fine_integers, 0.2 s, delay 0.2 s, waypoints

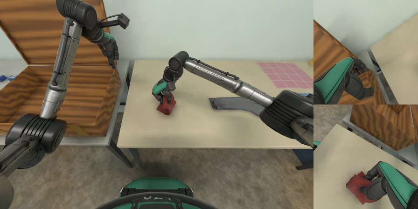R 491 -39 841, -8 -32 -95, 22 92 -33, 8, tips 14 27 125, 21 50 126, 5 51 127, -13 47 121, -28 49 109. L 585 182 1005, 0 1 -100, -100 -6 0, 51, tips 15 -14 124, 21 -79 125, 4 -80 125, -12 -80 121, -27 -82 109. Base. Head 0 45. Camera 136 0 1284, 61 0 -79, 0 -100 0
49056,-3865,84100,-3584,-30319,5075,805,1419,2745,12479,2140,5025,12565,486,5075,12671,-1281,4742,12100,-2795,4853,10931,58465,18188,100509,-22885,21501,111,5065,1539,-1393,12430,2102,-7927,12514,394,-7988,12533,-1247,-7980,12144,-2729,-8178,10936,0,0,0,13,7862

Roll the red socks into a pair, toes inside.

49057,-4065,84500,-3662,-29457,7946,118,2130,7778,9867,1735,2347,11087,535,3478,11804,-1120,4245,11832,-2779,4928,10929,58428,18199,100493,-22937,21452,91,5134,1522,-1352,12438,2110,-7976,12543,400,-8064,12486,-1252,-7984,12140,-2722,-8197,10933,14,11,0,18,7861
